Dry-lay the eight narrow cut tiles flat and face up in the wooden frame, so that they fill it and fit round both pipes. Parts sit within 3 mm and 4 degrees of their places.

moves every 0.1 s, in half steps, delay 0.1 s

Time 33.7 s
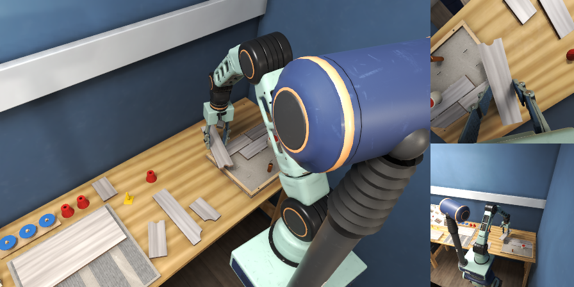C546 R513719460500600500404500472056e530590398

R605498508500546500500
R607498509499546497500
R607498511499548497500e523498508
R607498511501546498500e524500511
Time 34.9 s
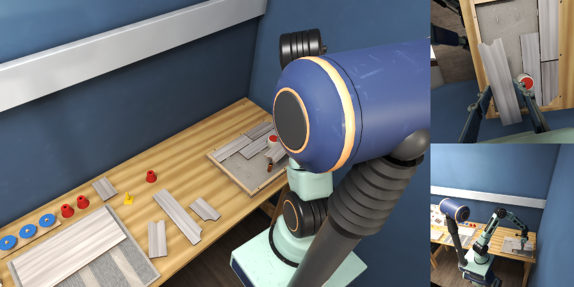C546 R583721466500600499429501570056e551592408

R521560501
R500548500501500498500
R496530499501500498500
R498512499
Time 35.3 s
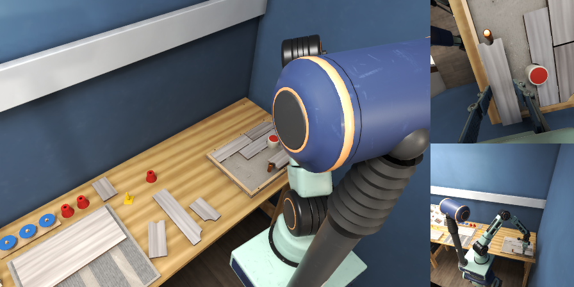C546 R588733467501600499434501575056e555599416

hold
hold
R494500494
R489504490
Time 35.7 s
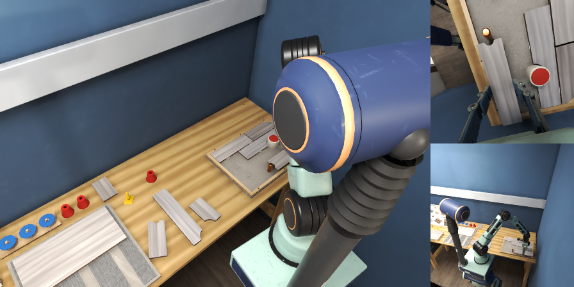C546 R588734467501600500434501575056e555600417

R488504491
R491504495
R497506497499500502500
R499508497
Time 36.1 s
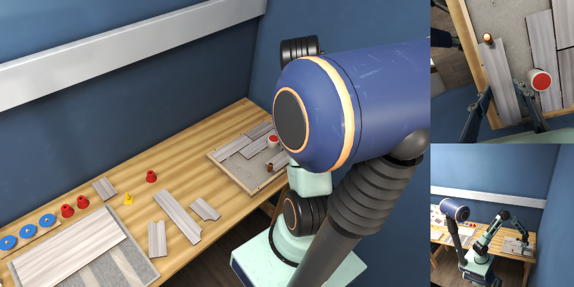C546 R585735465501600500434501575056e554599416

R500506500
R500504500
hold
hold
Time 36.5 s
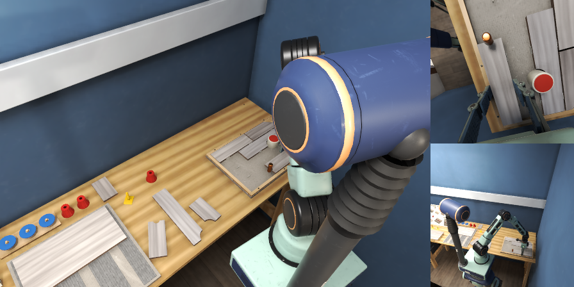C546 R585737465500600499434500575056e555600417

hold
R500500500502500501516
hold
hold
hold
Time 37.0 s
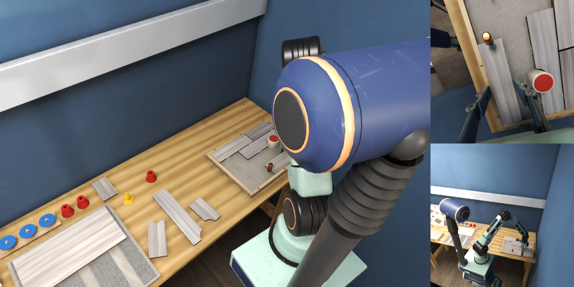C546 R586737465500600500434500575073e555600417

hold
hold
R500480500
R499456497
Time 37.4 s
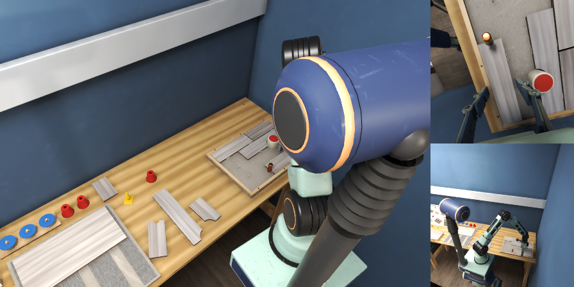C546 R585736465500600500434500575072e555600417

R489436490500494500500
R473430480498486499534
R448448462498470499500
R425474443498458499500
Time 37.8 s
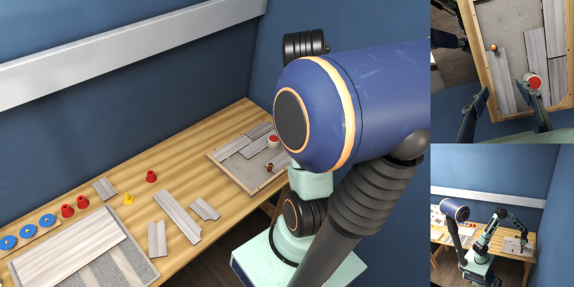C546 R581723462500600500429500570077e553592409

R416492433500452500500
R413496434500452500500
R413498434498452499500
R412500432498450499500
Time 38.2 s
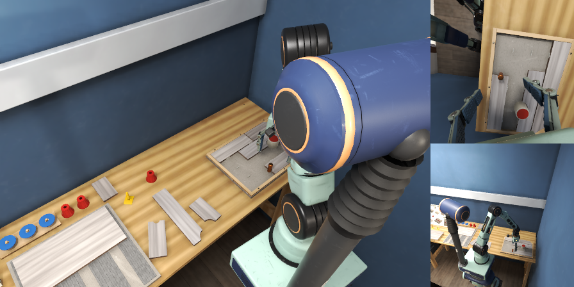C546 R563721448500600501408500540106e548583396

R414500433497452501500
R413500434499452502500
R411500434500452500500
R412500432498452499500
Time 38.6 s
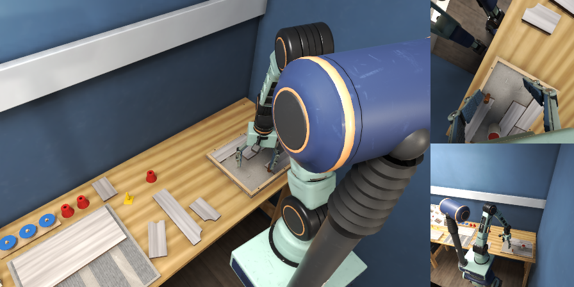C546 R544721433500600501400500504106e545578386

R412500432497450501500
R415500435499452502500
R415500435499452502500
R412502432497452501500
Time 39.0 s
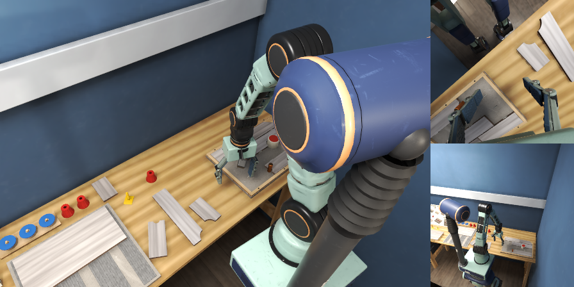C546 R525721419500600501406501467106e540575378

R412506432497452501500
R417512436499454502500
R430524447499462502500
R450534463499472502500
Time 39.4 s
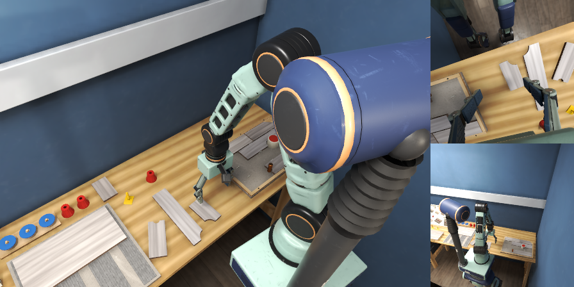C546 R506723405500600501423501436106e534576373

R471534479499484502500
R489526490499494502500
R497514497499498502500
hold
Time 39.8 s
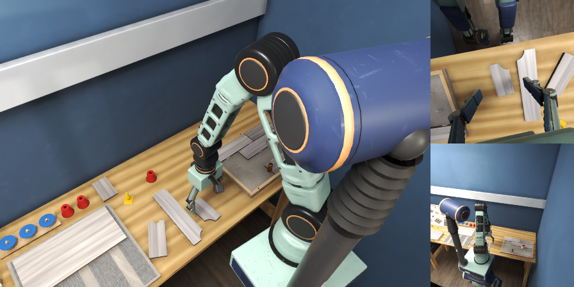C546 R500730401500600500431500428106e526580375

hold
hold
R500504500500500500460
R500512500
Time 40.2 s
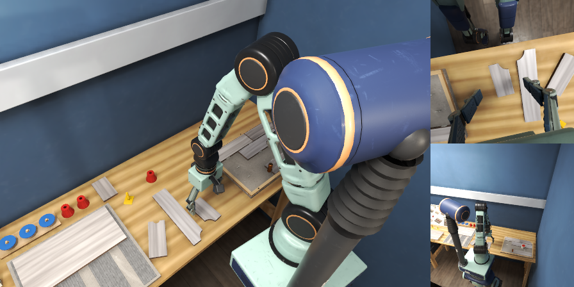C546 R501730401500600500431500428106e527580376

R500524500
R502532501
R502536501
R500536500
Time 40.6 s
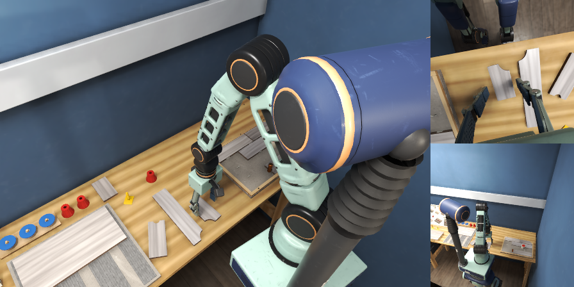C546 R501735401500600500431500428067e523582379

R498528499
R499518502
R500508500
R500502500
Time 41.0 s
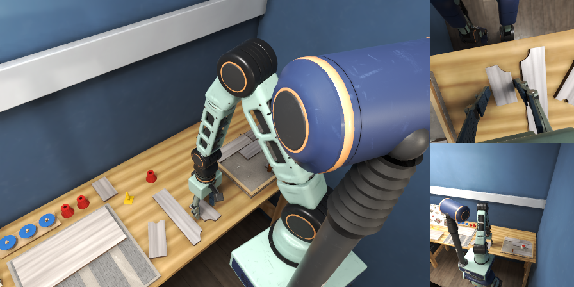C546 R501741401500600500431500428066e519587383

hold
hold
R500500500500500500480
hold
hold
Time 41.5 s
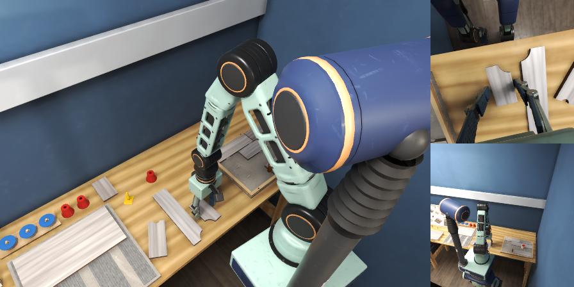C546 R501741401500600500431500428066e519587383

hold
hold
hold
hold
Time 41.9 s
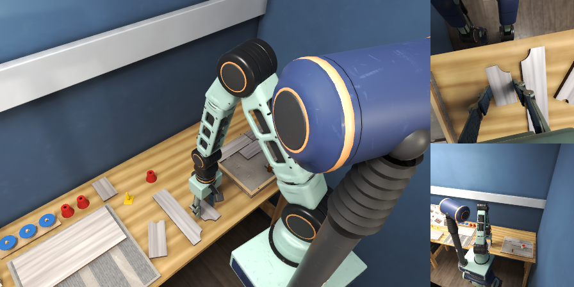C546 R501741401500600500431500428056e519587383

hold
R500480500
R500456500
R502432501
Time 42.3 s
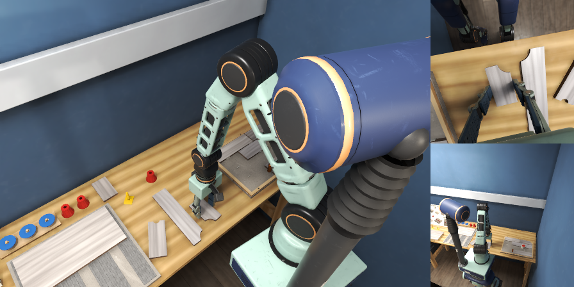C546 R501739401500600500431500428056e520586382

R506418506500504500500
R528424527498516499500
R552444551498528499500
R567468569498536499500
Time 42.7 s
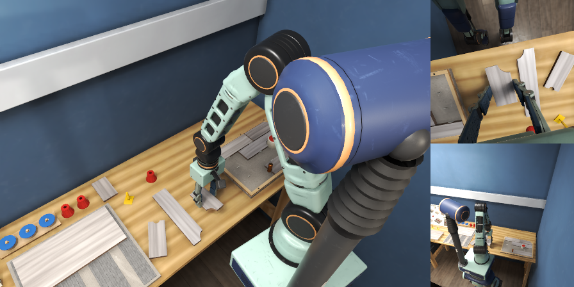C546 R503723403500600500427500432056e532576373

R573486573501538498500
R577496575501540498500
R577500575501542498500e507508528
R575500574503540499500
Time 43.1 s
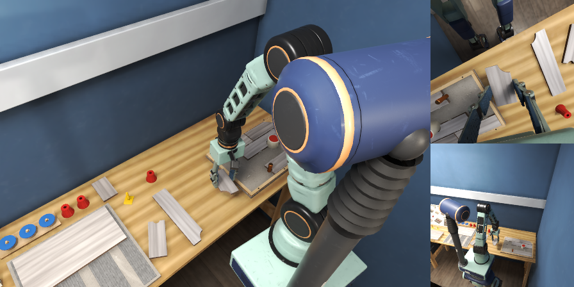C546 R519719418499600499411499455056e540575376

R575500574503540499500
R576500572501540498500
R575500574501540498500
R575500574501540498500
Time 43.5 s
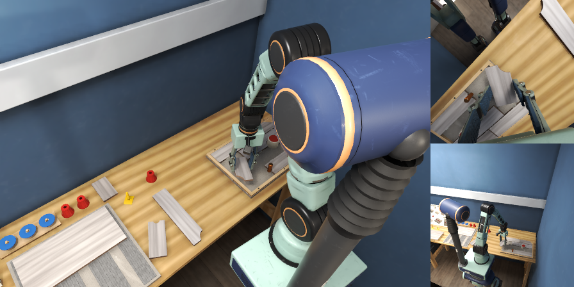C546 R535719434500600499401499484056e542578384

R575500574502540501500
R575500574502540501500
R576500572501540498500
R574500572501540498500
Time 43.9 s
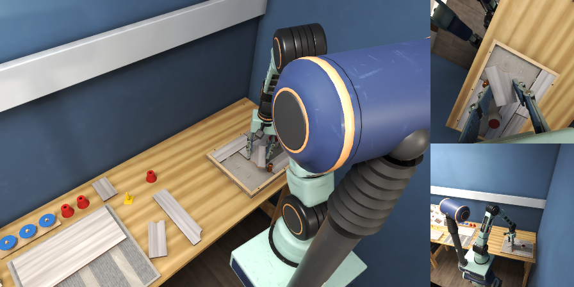C546 R552719451499600499401499515056e545582394

R574500572503540499500
R573500573503540499500
R573500573502538501500
R575502574500540500500
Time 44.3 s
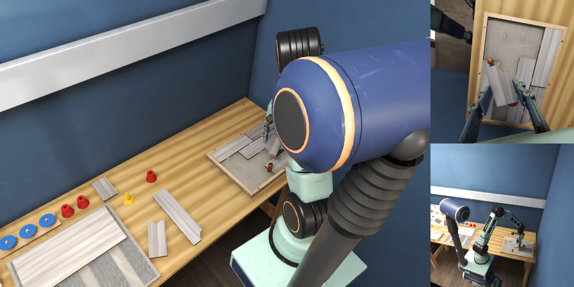C546 R569719466500600499411500545056e548590405

R576506572501540498500
R572518571503538499500
R562532563503534499500
R538550537503520499500
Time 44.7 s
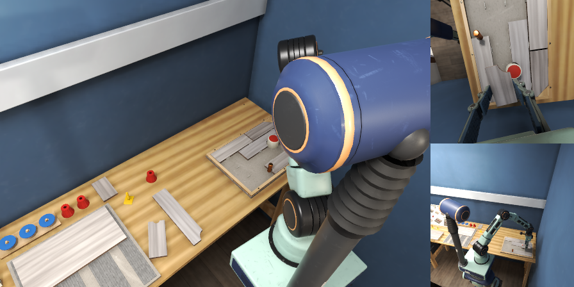C546 R585721482500600499428501569056e554601418

R512560513
R500548500
R498530499502500501500
R498514499
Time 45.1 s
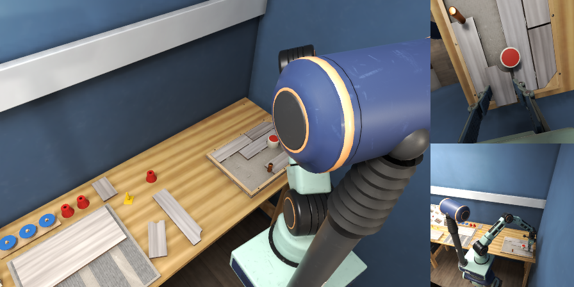C546 R590732487500600500434500575056e557610425

hold
hold
hold
R496502501
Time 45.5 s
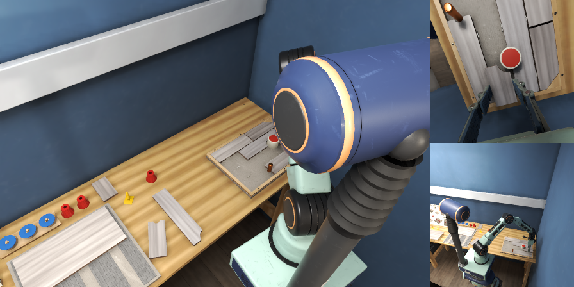C546 R590734487500600500434500576056e557611425

R489504500
R489504500
R491504501
R496506501
